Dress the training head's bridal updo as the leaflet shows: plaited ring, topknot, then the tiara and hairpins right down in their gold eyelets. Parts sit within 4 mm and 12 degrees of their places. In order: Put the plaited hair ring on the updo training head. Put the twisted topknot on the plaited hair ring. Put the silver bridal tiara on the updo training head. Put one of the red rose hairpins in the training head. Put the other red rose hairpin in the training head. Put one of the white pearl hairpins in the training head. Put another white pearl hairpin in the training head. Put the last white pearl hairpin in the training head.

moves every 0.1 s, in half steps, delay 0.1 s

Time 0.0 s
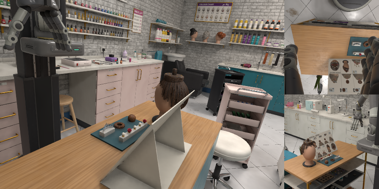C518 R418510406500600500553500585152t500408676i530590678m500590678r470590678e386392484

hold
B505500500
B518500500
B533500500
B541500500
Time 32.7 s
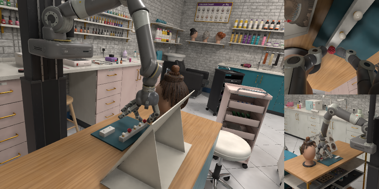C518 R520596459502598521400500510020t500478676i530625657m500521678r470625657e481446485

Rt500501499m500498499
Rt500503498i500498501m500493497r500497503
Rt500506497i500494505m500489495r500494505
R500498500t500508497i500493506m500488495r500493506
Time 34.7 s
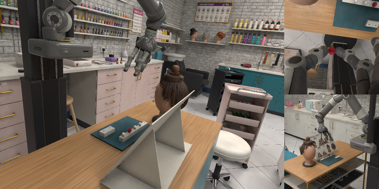C518 R507532484482598508461500408015t500481676i530596676m500518677r470594676e445404501

R575428533501432504500
R589440527502434502500
R600456519500436500500
R605472514500436500500
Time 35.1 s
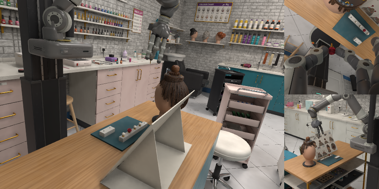C518 R523515491480598498511500401015t500481676i530596676m500518677r470594676e448406503

R608492510500440502500
R608508506500444500500
R597532502500450498500
R580548497500458498500
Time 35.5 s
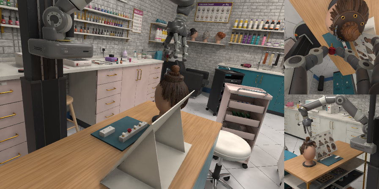C518 R546512493482598489554500416015t500481676i530596676m500518677r470594676e463419504

R549550498500470498500
R525544498500480498500
R506524499500490498500
R502508500
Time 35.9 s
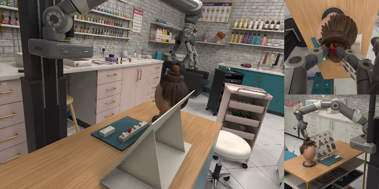C518 R558522493485598485573501431015t500481676i530596676m500518677r470594676e472430504

hold
hold
R498510500
R498522502
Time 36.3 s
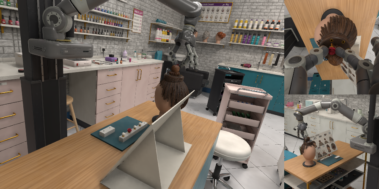C518 R558523493486598485574500432015t500481676i530596676m500518677r470594676e472430504

R500524502
R500520500
R500520500
R498522500
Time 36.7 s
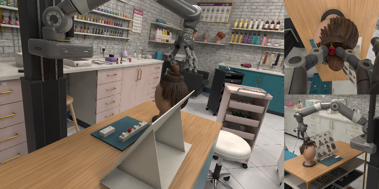C518 R558528493486598485574500432015t500481676i530596676m500518677r470594676e473431504

R500516500
hold
hold
hold
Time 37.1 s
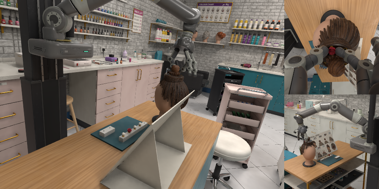C518 R558531493486598485574500432015t500481676i530596676m500518677r470594676e474432504

hold
Rt500506498i500499500m500492498
Rt500502499m500497499
R498500498t500499500i500501500m500501500
Rt500498500i500501500m500502500
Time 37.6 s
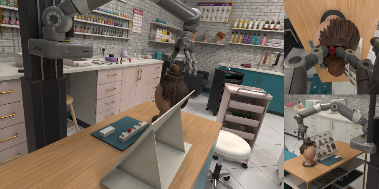C518 R558531493486598485574500432016t500480676i530595676m500519678r470594676e474432504

R500500500t500496500m500503500
Rm500503500
Rt500496500i500501499r500502499
R500496500i500514492m500501500r500515492
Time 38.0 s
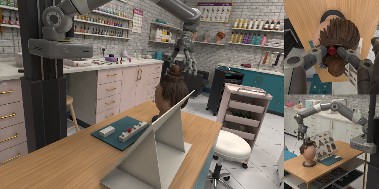C518 R558531493486598485574500432022t500477676i530596676m500522678r470594676e474432504

R501480504i500517490r500517491
R503456507500502500500t500496500i500516490m500503500r500517490
R498430500500514500500i500515489r500515490
R488416488500530500500i500513490r500513490
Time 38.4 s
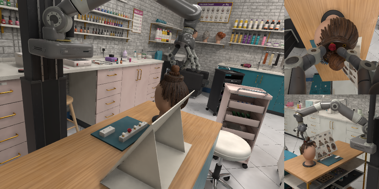C518 R558525494486598485572500431027t500474676i530612667m500524678r470611667e473431504

R468424464500542500500r500511492
R449448443500546500500
R437488430502552502500i500502498r500503497
R432522425502556502500r500501499
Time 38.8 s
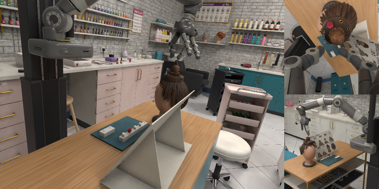C518 R550511485483598490546499411031t500472676i530624658m500526678r470624658e467423501

R435548428502558502500
R439558431500560502500
R440564433500562502500
R442568437500564500500
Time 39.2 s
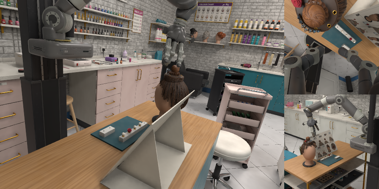C518 R536522470479598500502500400031t500472676i530625657m500526678r470625657e462417495

R444570438500564500500
R445572440500564500500
R449576443498564500500
R449578443498564500500
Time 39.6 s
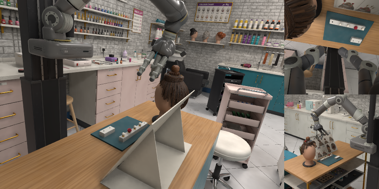C518 R523538457481598510454500411031t500472676i530625657m500526678r470625657e462418490

R449580443498564500500
R451580445500562498500
R452582447500560498500
R454584448498558500500
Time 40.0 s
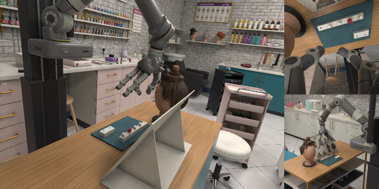C518 R513556444488598518418500443031t500472676i530625657m500526678r470625657e465422483

R457586452498556500500
R461588455498552500500
R468588460498546500500
R475584469498538498500
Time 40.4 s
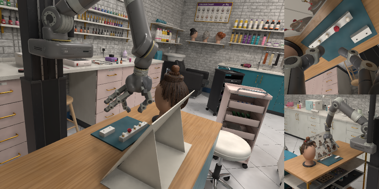C518 R504575434495598521402499482031t500472676i530625657m500526678r470625657e471431474

R487566484498528498500
R497544495500518498500
R502522500
R500508500498502500500
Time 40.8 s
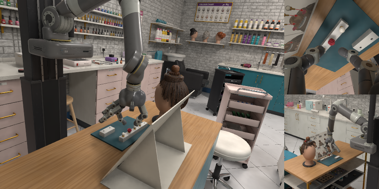C518 R501588431500598522400500501031t500472676i530625657m500526678r470625657e474440467

hold
hold
R502516502
R502532502t500504500m500496500
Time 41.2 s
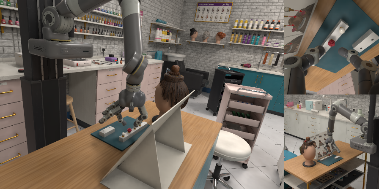C518 R502589431500598521400500501031t500472676i530625657m500526678r470625657e475441468

R500534502t500505500m500495500
R500528502t500505500m500495500
R500516500t500505500m500495500
R500506500t500505500m500495500
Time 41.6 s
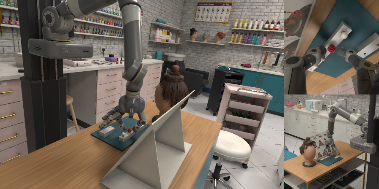C518 R502596431500598521400500501022t500476676i530625657m500521678r470625657e477446466

R500502500t500505500m500495500
Rt500505500m500499500
Rt500502499i500499501m500496498r500499501
Rt500504498i500494505m500491497r500494505
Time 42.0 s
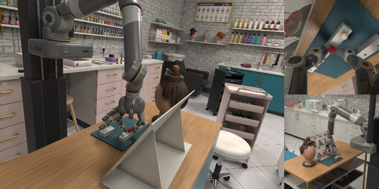C518 R502596431500598521400500501017t500480676i530625657m500519679r470625657e477446466

R500498500t500506497i500493506m500487495r500493506
R500482500i500493506r500493506
R500462498t500508498i500492506m500488496r500492506
R497442495i500492506r500492506
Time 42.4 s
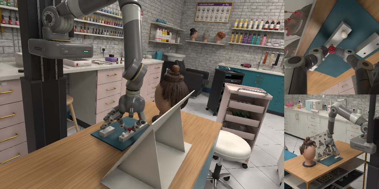C518 R502594431500598521400500501015t500480676i530618663m500518678r470618663e476445466

R495428493i500492506r500492506
R501412494t500507497i500492505r500492505
R506400499i500492505r500492505
R515398509i500493504r500493504
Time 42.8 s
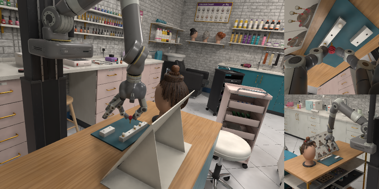C518 R502576430501598520400501501015t500480676i530608670m500518678r470608670e471434470

R525402519502502502500i500492504r500493504
R534406528502508502500
R542412538502512500500i500494503r500495503
R547418547500516500500i500494503r500496502
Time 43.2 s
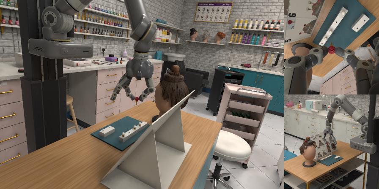C518 R507555435502598521400500506015t500480675i530600674m500518678r470601674e465422479

R552424551500520502500
R557430556502520502500
R559438559502520500500
R561442561500520500500r500499500
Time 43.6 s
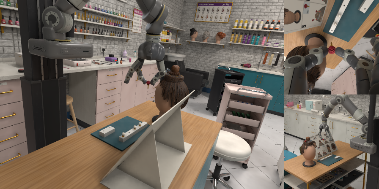C518 R519538446504598520402500520015t500480675i530595676m500518678r470597676e460415490

R562448565500520500500
R565454570500518500500
R565460570502516500500r500498501
R564466568502510500500
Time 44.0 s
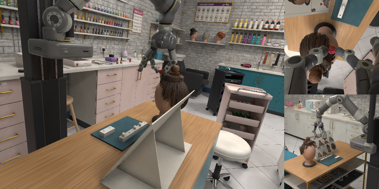C518 R533527461507598519406500535015t500480675i530595677m500518678r470596676e458414499

R558474563500504500500
R545488548
R529500531500500498500
R514502515
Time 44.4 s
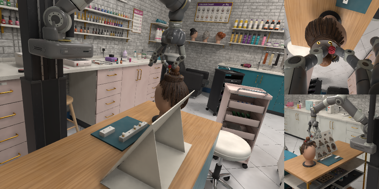C518 R544523473507598519407500538015t500480675i530595677m500518678r470594677e460416506

hold
hold
R500500500
R500502500
R500512500
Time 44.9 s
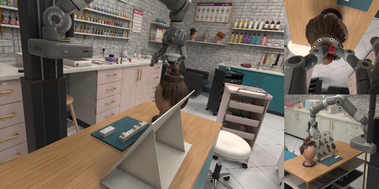C518 R545523474508598519408500538015t500480675i530595677m500518678r470594677e461417506

R500522500
R500524500
R500520500
R500520500
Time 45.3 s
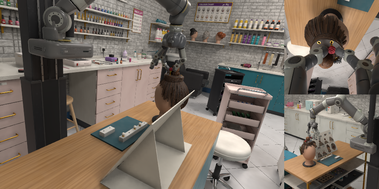C518 R546527475508598519407500538015t500480675i530595677m500518678r470594677e462418506

R500522500
R498516500
hold
R500498500
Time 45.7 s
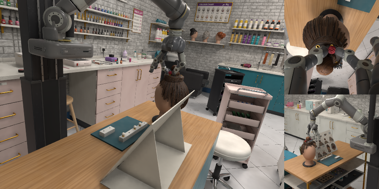C518 R546531475508598519407500538015t500480675i530595677m500518678r470594677e464420506

hold
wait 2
Rt500503499m500494498
R500502500t500501500m500499500
Rt500498500m500502500
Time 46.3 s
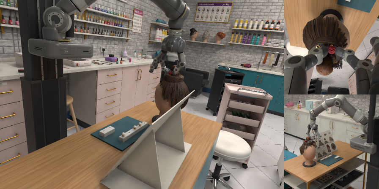C518 R546531475508598519407500538015t500480675i530595677m500518678r470594677e464420506

Rt500497500m500503500
Rt500496500m500504500
hold
Ri500510495m500503500r500510495
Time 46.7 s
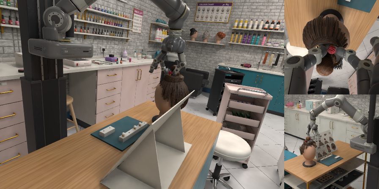C518 R546531475508598519407500538022t500477676i530595677m500522678r470594677e464420506

R498496500t500498500i500517491r500517491
R497480495i500521487r500521487
R490462490i500519487r500519487
R470456477t500499500i500513490r500513490
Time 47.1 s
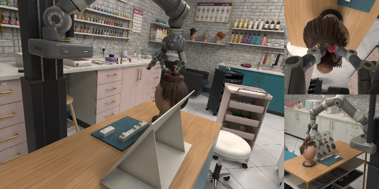C518 R545529474508598519407500538026t500475676i530612667m500524678r470612667e463419506

R450462463i500509493r500509492
R433488452500502500500i500505496r500505495
R426518447500504502500i500503497r500504497
R431546452502504502500
